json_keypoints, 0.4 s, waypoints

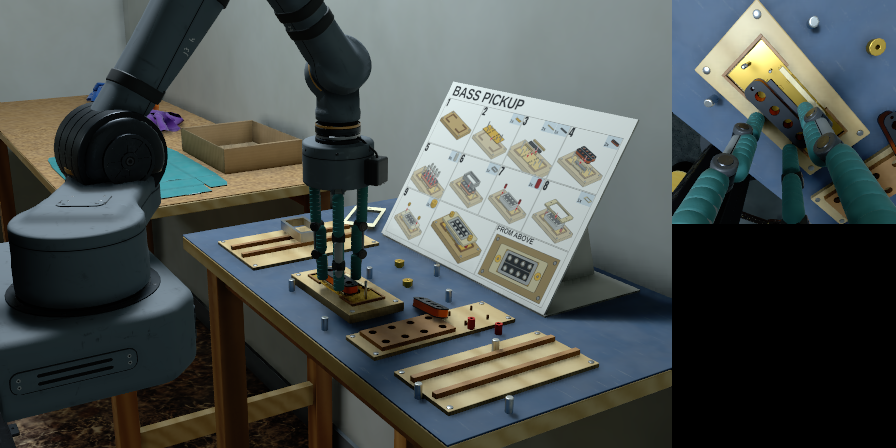R 456 176 43, 0 0 -100, 100 1 0, 41. Base. Camera -104 -839 493, 46 83 -31, 88 -48 -1
{"arm": {"points": [456.0, 176.1, 162.7, 425.7, 175.8, 42.7, 486.3, 176.3, 42.7]}, "base": [0.0, 0.0, 0.000]}

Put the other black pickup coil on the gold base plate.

{"arm": {"points": [458.1, 173.8, 179.8, 424.3, 173.9, 60.1, 489.9, 174.5, 59.6]}, "base": [0.0, 0.1, 0.000]}
